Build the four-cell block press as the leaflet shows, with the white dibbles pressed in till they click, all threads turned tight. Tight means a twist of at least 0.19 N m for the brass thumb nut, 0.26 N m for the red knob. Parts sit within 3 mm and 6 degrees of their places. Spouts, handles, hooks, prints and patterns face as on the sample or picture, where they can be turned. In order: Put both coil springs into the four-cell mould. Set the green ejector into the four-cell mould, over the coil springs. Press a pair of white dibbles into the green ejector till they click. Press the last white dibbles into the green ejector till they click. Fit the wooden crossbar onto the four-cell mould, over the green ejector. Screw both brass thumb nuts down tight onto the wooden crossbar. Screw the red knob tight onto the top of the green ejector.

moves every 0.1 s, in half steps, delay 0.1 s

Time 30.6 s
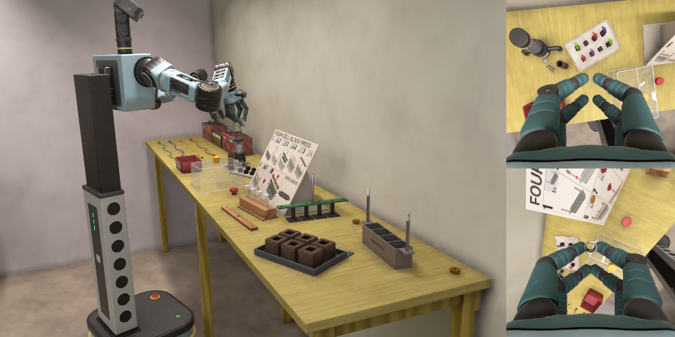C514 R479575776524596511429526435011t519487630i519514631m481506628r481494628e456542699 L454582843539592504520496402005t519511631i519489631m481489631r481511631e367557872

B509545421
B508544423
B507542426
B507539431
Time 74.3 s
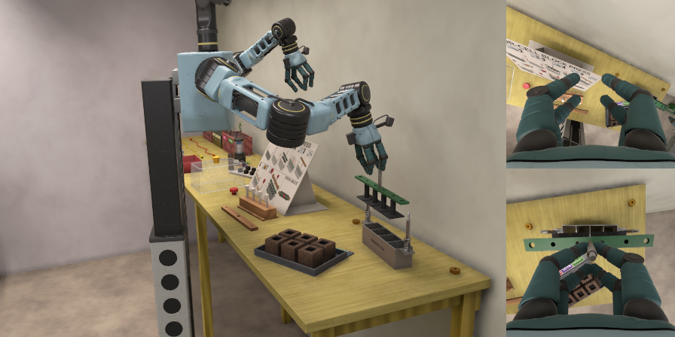C514 R583586589528596506523500403003t518491630i519510631m481505630r481495630e518542528 L544536714531595508566484427029t518523631i519477631m481477631r481523631e481519760

hold
hold
hold
R496496502
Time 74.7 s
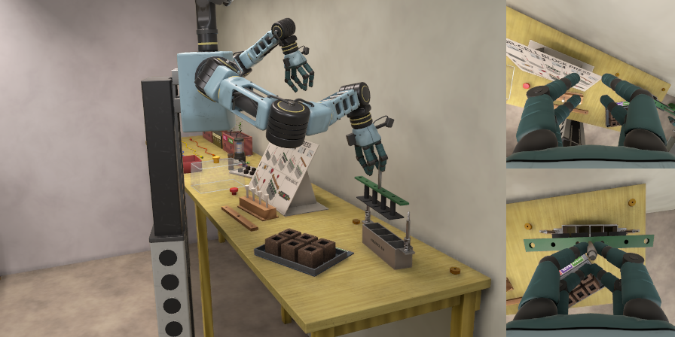C514 R583587589528596507523500403003t518491630i519510631m481505630r481495630e517542528 L544536714531595508566484427029t518523631i519477631m481477631r481523631e481519760

R497496504
hold
R496496502t500520489i500467477
hold
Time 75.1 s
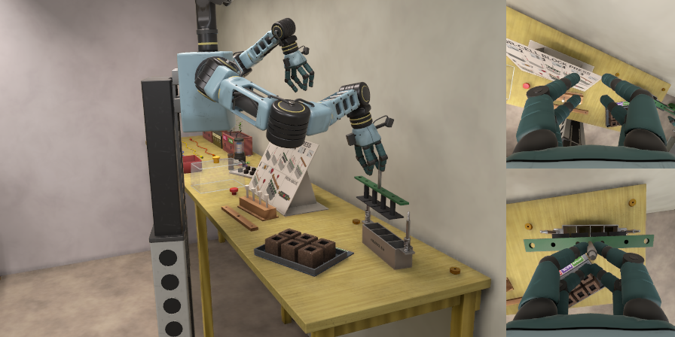C514 R583587589528596507523500403003t518491630i519510631m481505630r481495630e518542528 L544536714531595508566484427029t518523631i519477631m481477631r481523631e481519760

hold
R505504502499502498500
R516512505
R524518508497504499500
